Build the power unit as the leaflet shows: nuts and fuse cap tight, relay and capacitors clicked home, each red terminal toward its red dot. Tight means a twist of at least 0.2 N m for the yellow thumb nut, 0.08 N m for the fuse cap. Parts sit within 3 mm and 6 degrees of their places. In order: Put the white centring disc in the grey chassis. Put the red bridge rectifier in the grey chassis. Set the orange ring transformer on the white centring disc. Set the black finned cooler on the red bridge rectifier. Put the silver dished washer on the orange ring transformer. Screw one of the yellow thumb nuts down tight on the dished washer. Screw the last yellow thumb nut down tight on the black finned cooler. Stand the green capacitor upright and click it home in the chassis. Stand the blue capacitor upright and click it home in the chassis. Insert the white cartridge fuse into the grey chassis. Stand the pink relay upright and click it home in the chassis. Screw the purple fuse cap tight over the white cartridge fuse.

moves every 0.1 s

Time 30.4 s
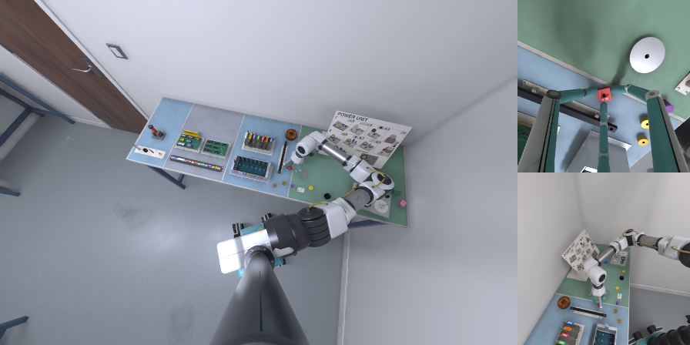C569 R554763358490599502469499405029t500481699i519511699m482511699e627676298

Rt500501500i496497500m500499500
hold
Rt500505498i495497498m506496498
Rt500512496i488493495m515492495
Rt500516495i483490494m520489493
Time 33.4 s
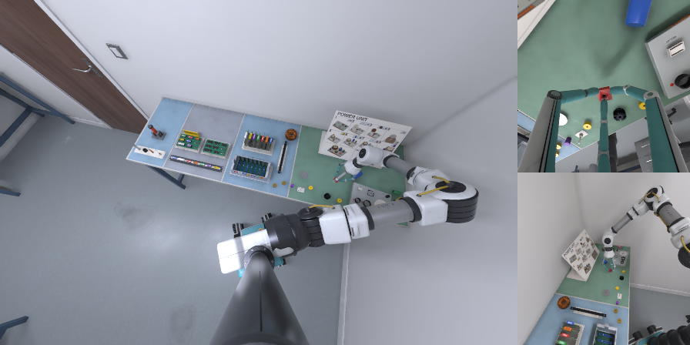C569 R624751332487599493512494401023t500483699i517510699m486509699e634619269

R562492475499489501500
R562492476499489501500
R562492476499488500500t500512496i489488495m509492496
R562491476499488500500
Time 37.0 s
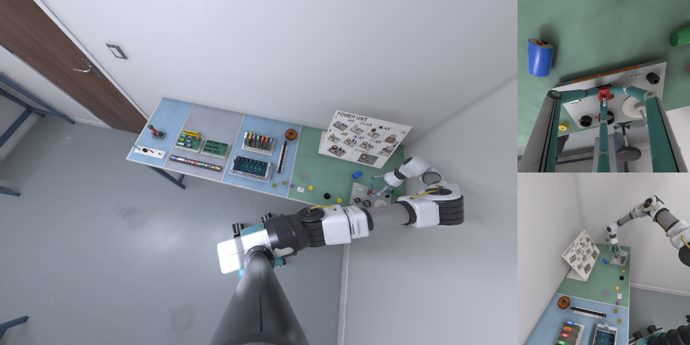C569 R674756313486597482542489410023t500483699i517509699m485508699e637631268

Rt500499500i500500501m501500500
Ri501500500m499501500
Rt500498500i501500500m498501500
Rt500498500i502501500m497501500
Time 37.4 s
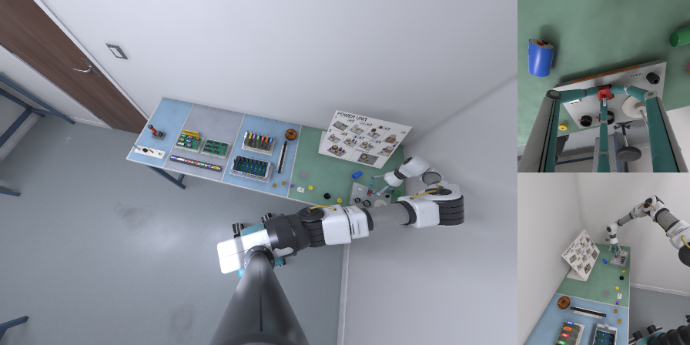C569 R674756313486597482542489410026t500481699i518510699m484509699e637631268

Rt500497500i502501500m497501500
Rt500494500i505503500m494504500
Rt500494500
Rm496503500
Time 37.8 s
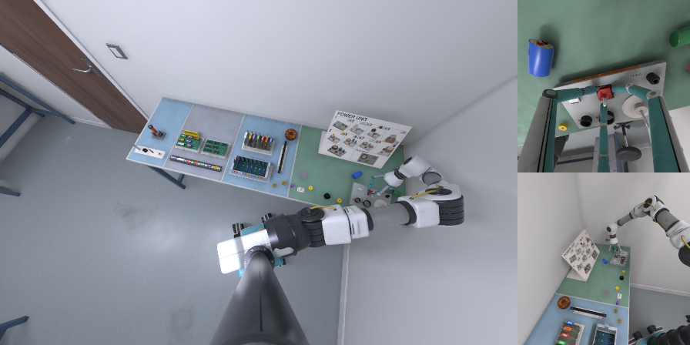C569 R674756313486597482542489410038t500475699i523513699m479512699e637631268

hold
hold
hold
R495492502500501500500
R490487506t500496500i502502500m497502500
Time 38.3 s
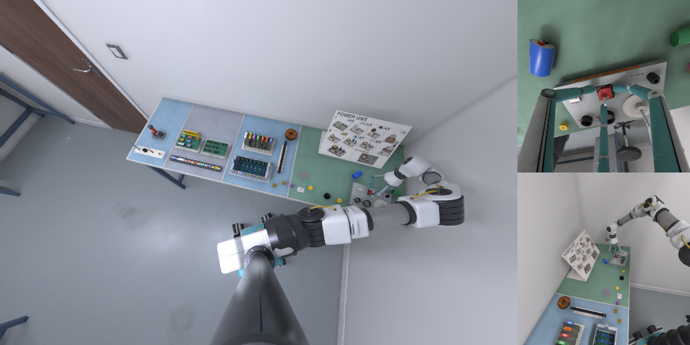C569 R673755313486597482541489410041t500473699i524514699m477513699e637630268

R481486515500503499500t500491500i507504500m492504500
R471490524501504498500t500486500i512507500m488507500
R460493534501505498500t500484500i514508500m486508500e500505507
R453494541502506498500t500483500i515509500m485509500
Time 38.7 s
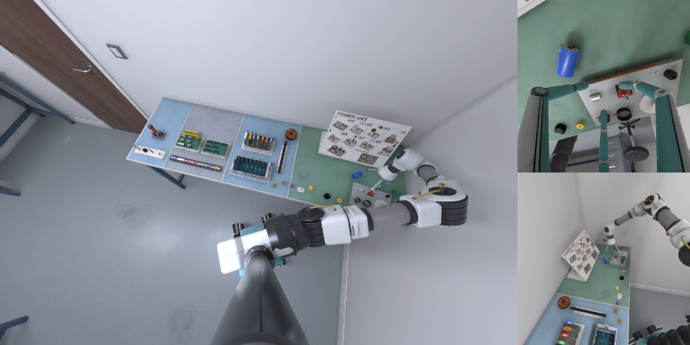C569 R663752322487598483537489408075t500456699i537522700m463522699e637628268

R449493544502506498500t500485500i514508500m486508500
R448494545502507498500i509505500
R448494545502507498500
R448494545502507498500
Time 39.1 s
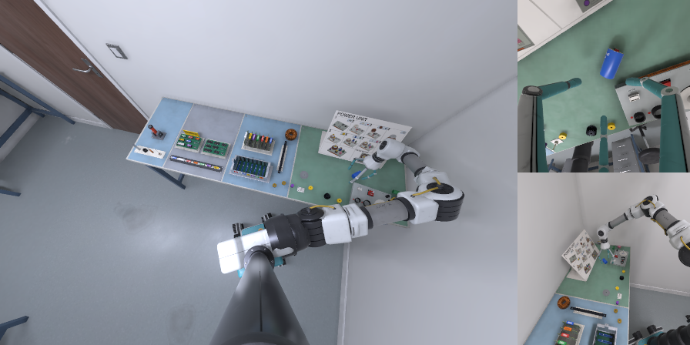C569 R646750338488598487529491405100t500444699i548528700m451528699e637630272

R448493545502506498500
R448493545502507498500
R448493545502507498500
R448494545502507498500
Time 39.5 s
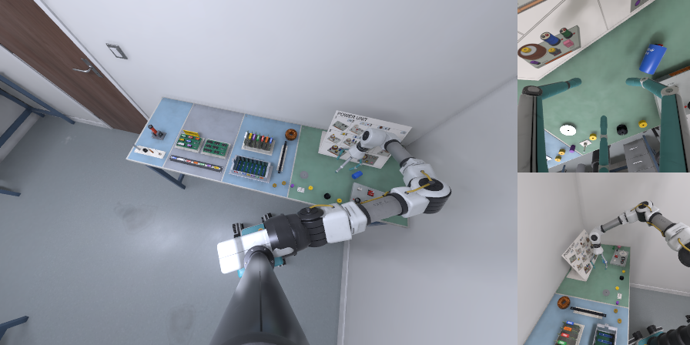C569 R629748354490599489521492403100t500444699i549528700m451528699e636637279

R449494545502507498500
R449494545502507497500
R449493545502507497500
R448493544502506497500
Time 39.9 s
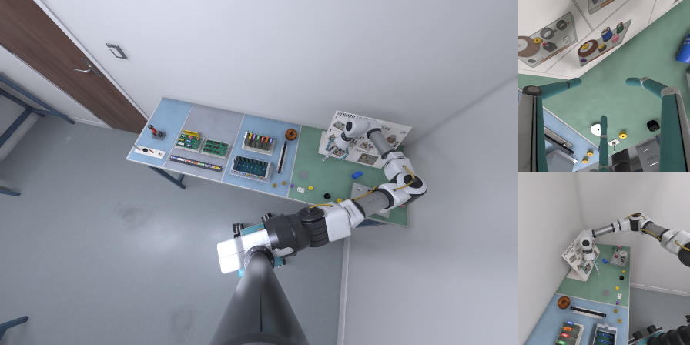C569 R614747368492599492514493401100t500444699i549528700m451528699e634652288

R448493544502506498500e478544540
R448493544502506498500
R448493545502507497500
R448493545502507497500
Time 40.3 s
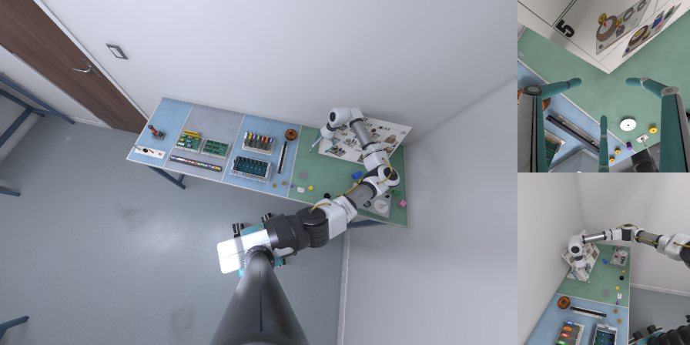C569 R594745386494600495505495400100t500444699i549528700m451528699e626667302

R448494545502507497500
R448493544502506497500
R448493544503506497500
R449493544503506497500
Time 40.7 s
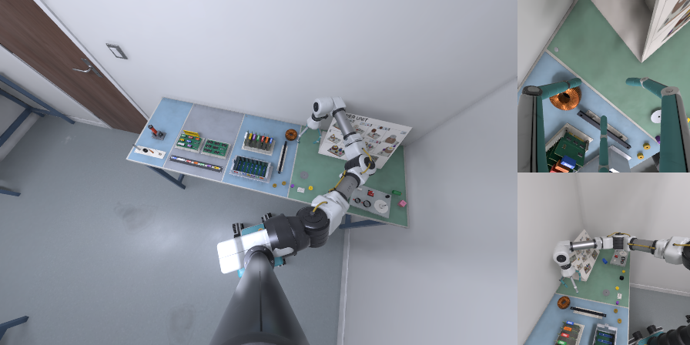C569 R577744402497600497497497400100t500444699i549528700m451528699e612674318

R451494542503507498500
R454497539502506498500
R461506533502505498500
R469515526502504498500
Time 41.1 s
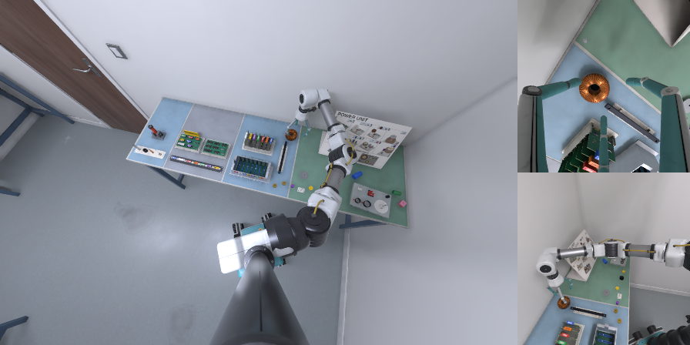C570 R562744416499600499490498400100t500444699i549528700m451528699e596676331

R480523516
R490525507
R497518501
hold
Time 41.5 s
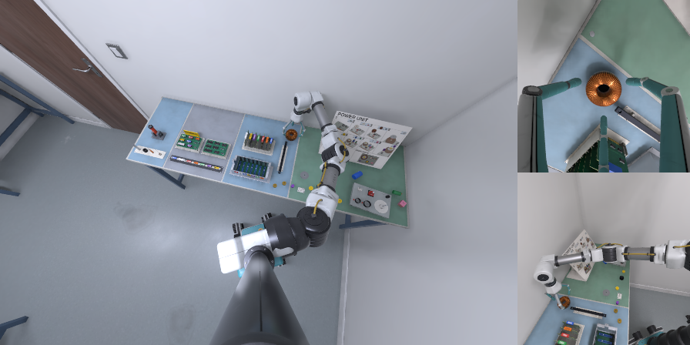C570 R559752419500600499489499401100t500444699i549528700m451528699e590678334

hold
R499498499
hold
R499499499
R499504499
R499511498
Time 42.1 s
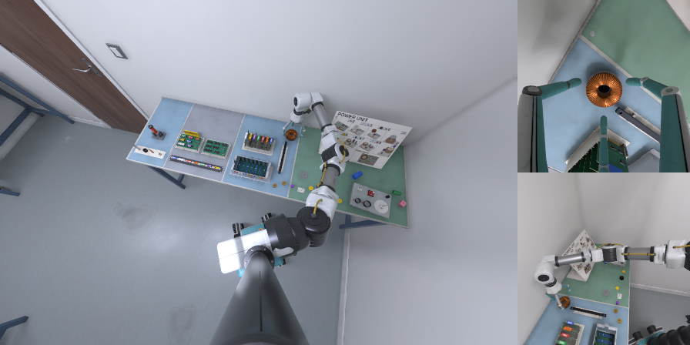C569 R559753419500600500489500401100t500444699i549528700m451528699e589679334

R499516498
R499518498
R499515498
R499511498
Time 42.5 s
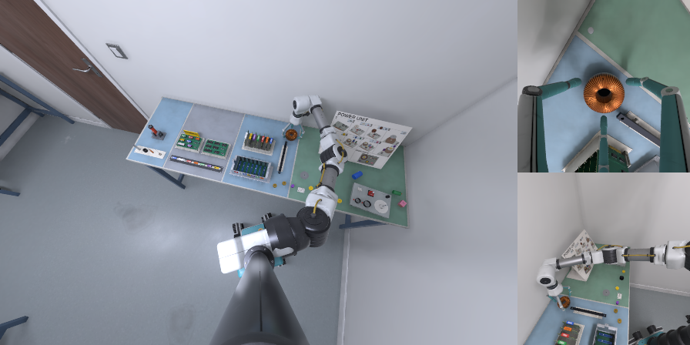C569 R559759419500600500489500401100t500444699i549528700m451528699e588681334

hold
hold
R499499499
Rt500506500i496497500m504497500
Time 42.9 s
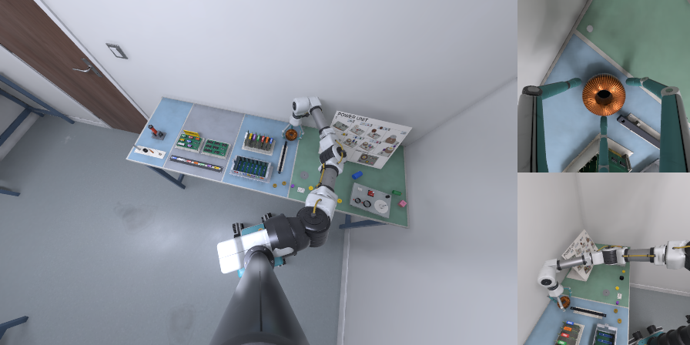C569 R559761419500600500489500401100t500444699i548528700m451528699e588682334

hold
Rt500505500i496498500m504498500
Rt500505500i496498500m505498500
Rt500505500i496498500m505498500
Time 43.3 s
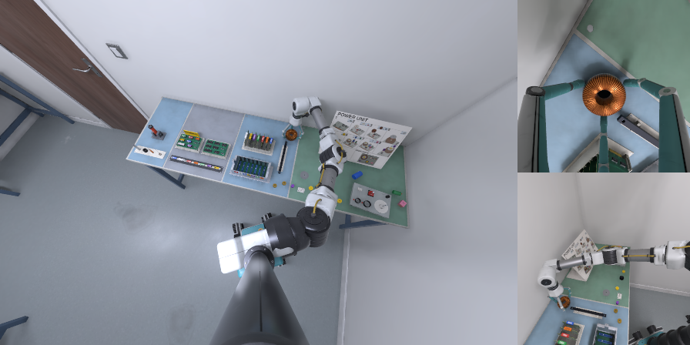C569 R559761419500600500489500401086t500452699i543525700m457525699e588682334

Rt500505500i496498500m504497500
Rt500505500i496498500m504497500
Rt500500501i499500500m504497500
Rt500507499i491495499m508495499
Rt500523496i471483494m528484494
Rt500539490i452472485m546473485
Rt500543487i447469480m552469480
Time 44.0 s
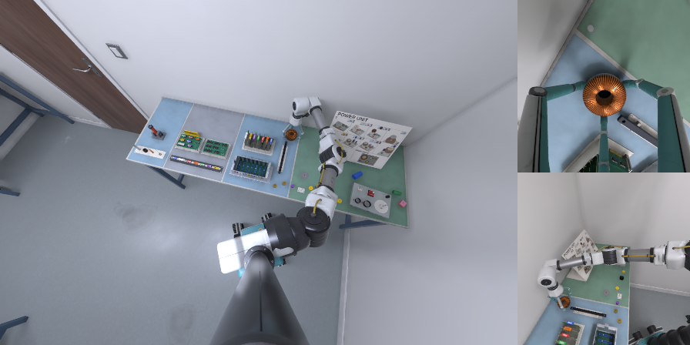C570 R559761419500600500489500401076t500457699i540523699m462523699e588682334

Rt500542488
hold
Rm552469480
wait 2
R501487496
R503477494
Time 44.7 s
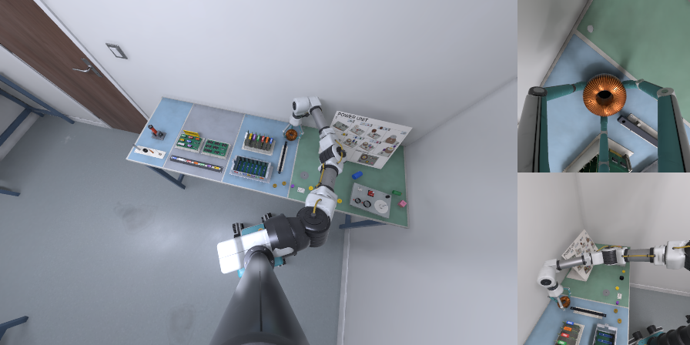C570 R559760419500600499489499401076t500458698i539524699m462523699e588681334

R511471487
R519472478
R531476466
R539482458
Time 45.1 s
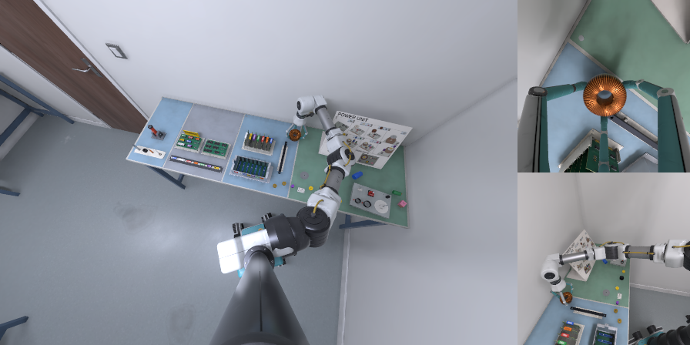C570 R565753413500600500489500401076t500458698i539524699m462523699e598679328

R544485453
R546488451
R546489450
R546488450
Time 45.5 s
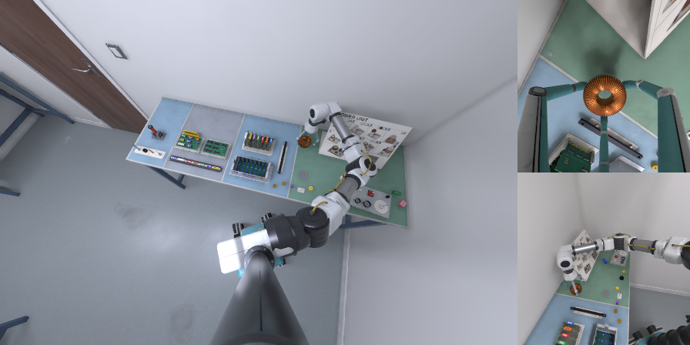C570 R578751399500600500489500401076t500458698i539524699m462523699e615675314

R546489450
R546488450
R546488451
R546488451
